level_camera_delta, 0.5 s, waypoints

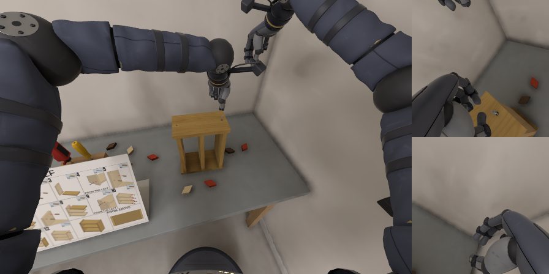R 168 209 570, 0 100 0, -18 0 98, 21, tips 16 29 124, 24 65 125, 6 65 125, -10 40 66, -22 39 59. L 62 328 457, 0 100 -9, -17 -9 -98, 6, tips 18 -32 106, 18 -62 108, 6 -44 74, -10 -40 66, -21 -39 60. Base. Head 0 47. Camera 671, 0 73 68, 100 0 0

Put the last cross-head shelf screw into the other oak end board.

R496480420500516500499t501500500i499499500m500500500r500500500l500501499 L372465478510495500499t500499500i500500500m500500500r500500500l501500500 B500500500
